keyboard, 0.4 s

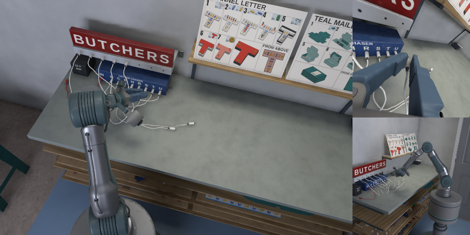R -79 1096 886, 74 38 56, 65 -19 -73, 10. Base. Camera 1255, 6 82 57, 100 -7 0

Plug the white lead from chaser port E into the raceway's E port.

> a39 r14 w92 q21 j1 x10
